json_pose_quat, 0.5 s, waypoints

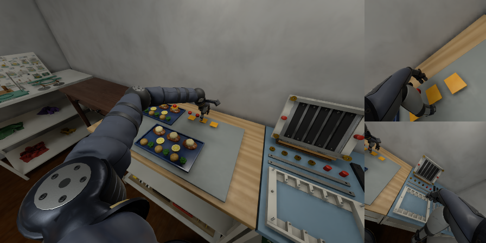R 334 -153 370, 0 0 -100, 100 0 0, 96, tips 15 -12 123, 21 106 124, 4 106 125, -13 107 122, -28 104 102. L 715 380 63, 0 0 -100, -98 -19 0, 65, tips 15 -7 124, 24 -86 125, 6 -87 125, -10 -40 66, -22 -39 59. Base. Camera 114 56 560, 59 50 -63, 65 -76 0
{"right": {"position": [0.334, -0.153, 0.370], "rotation": [0.000, -0.707, -0.707, 0.000], "gripper": 0.096, "thumb": [0.015, -0.012, 0.123], "index": [0.021, 0.106, 0.124], "middle": [0.004, 0.106, 0.125], "ring": [-0.013, 0.107, 0.122], "little": [-0.028, 0.104, 0.102]}, "left": {"position": [0.715, 0.380, 0.063], "rotation": [0.001, -0.771, 0.636, 0.000], "gripper": 0.065, "thumb": [0.015, -0.007, 0.124], "index": [0.024, -0.086, 0.125], "middle": [0.006, -0.087, 0.125], "ring": [-0.010, -0.040, 0.066], "little": [-0.022, -0.039, 0.059]}, "base": [0.000, 0.000, 0.000]}

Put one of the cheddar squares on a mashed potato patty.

{"right": {"position": [0.334, -0.153, 0.369]}, "left": {"position": [0.715, 0.380, 0.029], "gripper": 0.047, "thumb": [0.015, -0.014, 0.124], "index": [0.024, -0.075, 0.125], "middle": [0.006, -0.077, 0.125], "little": [-0.022, -0.040, 0.059]}}
